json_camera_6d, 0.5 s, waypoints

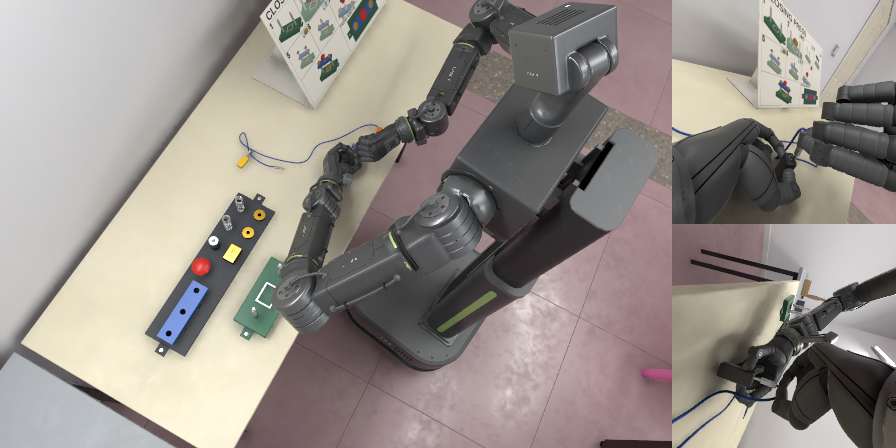R 43 -188 1367, -86 -15 49, -38 82 -43, 0, tips 15 33 91, 16 44 92, 5 38 52, -9 36 47, -18 35 43. L 49 -173 1419, 74 -29 61, 55 78 -30, 7, tips 15 -25 91, 17 -50 93, 5 -38 52, -9 -36 47, -18 -35 43. Base. Camera 1292, 8 -35 -94
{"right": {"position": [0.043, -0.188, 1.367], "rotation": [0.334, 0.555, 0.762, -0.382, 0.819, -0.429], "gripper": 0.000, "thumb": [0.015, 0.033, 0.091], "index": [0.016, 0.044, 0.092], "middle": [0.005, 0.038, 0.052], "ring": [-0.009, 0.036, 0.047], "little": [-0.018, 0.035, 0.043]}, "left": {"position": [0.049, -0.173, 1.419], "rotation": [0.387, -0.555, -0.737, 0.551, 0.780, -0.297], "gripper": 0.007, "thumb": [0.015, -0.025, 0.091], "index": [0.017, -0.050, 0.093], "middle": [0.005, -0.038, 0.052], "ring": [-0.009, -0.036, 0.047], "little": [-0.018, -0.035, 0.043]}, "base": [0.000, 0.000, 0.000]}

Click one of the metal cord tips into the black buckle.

{"right": {"position": [0.044, -0.189, 1.365], "rotation": [0.333, 0.555, 0.762, -0.382, 0.819, -0.429], "gripper": 0.000, "thumb": [0.015, 0.040, 0.088], "index": [0.017, 0.037, 0.088], "middle": [0.005, 0.038, 0.052], "ring": [-0.009, 0.036, 0.047], "little": [-0.018, 0.035, 0.043]}, "left": {"position": [0.049, -0.174, 1.419], "rotation": [0.288, -0.634, -0.718, 0.777, 0.593, -0.211], "gripper": 0.000, "thumb": [0.016, -0.039, 0.084], "index": [0.018, -0.036, 0.084], "middle": [0.005, -0.038, 0.052], "ring": [-0.009, -0.036, 0.046], "little": [-0.018, -0.035, 0.043]}, "base": [0.000, 0.000, 0.000]}
